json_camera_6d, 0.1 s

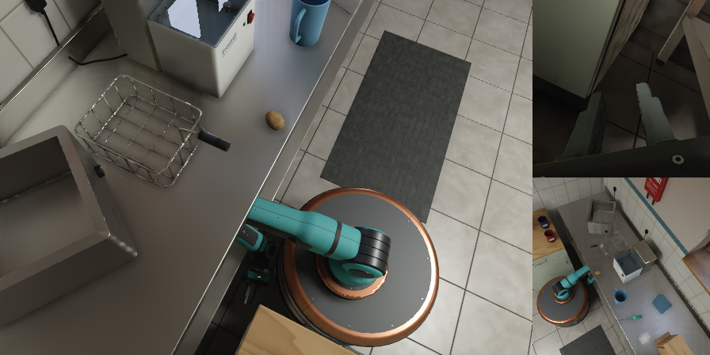R -73 513 1473, -29 94 -19, -78 -34 -52, 30. Camera 1744, 6 -40 -92
{"arm": {"position": [-0.073, 0.513, 1.473], "rotation": [0.550, -0.003, -0.835, -0.785, -0.345, -0.515], "gripper": 0.030}}

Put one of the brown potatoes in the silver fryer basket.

{"arm": {"position": [-0.071, 0.532, 1.489], "rotation": [0.552, 0.064, -0.831, -0.792, -0.271, -0.547], "gripper": 0.030}}
